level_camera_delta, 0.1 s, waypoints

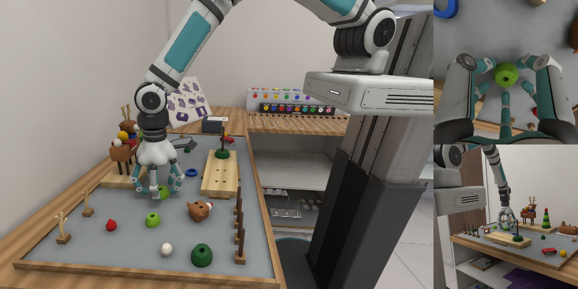R -153 337 480, 0 100 0, -53 0 -85, 64, tips 0 -40 147, 38 -13 147, 24 32 147, -23 32 146, -38 -12 147. Base. Camera 1249, 1 39 92, 100 -3 0

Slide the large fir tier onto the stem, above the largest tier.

R500511500500500500493t500505499i495502499m496495499r503496499l505502499 B499500500
